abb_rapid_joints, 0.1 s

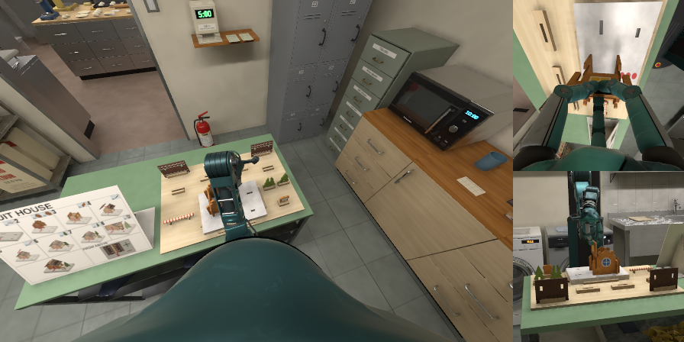R joints -17 21 131 -17 -108 -160, 468 92 190, 10 9 -99, -97 23 -8, 3, tips 0 -8 152, 6 4 152, -13 8 153. Torso joints 693. Base. Camera 103 -1 759, 59 -1 -81, -2 -100 0
MoveAbsJ [-16.6,20.7,130.7,-17.1,-108.3,-159.6], vmax, fine, tool0;
g_MoveTo 3.4;
Set_thumb [0.0,-7.5,151.5];
Set_index [6.3,3.7,151.7];
Set_middle [-13.2,7.6,152.9];
Set_torso [693.0];
Set_base [0.0,0.0,0.0];

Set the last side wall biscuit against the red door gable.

MoveAbsJ [-16.6,19.9,130.4,-17.0,-107.1,-159.3], vmax, fine, tool0;
g_MoveTo 0.0;
Set_thumb [0.0,-0.3,147.5];
Set_index [-3.6,-1.9,145.9];
Set_middle [-0.4,-0.3,146.0];
Set_base [-0.1,0.0,0.0];
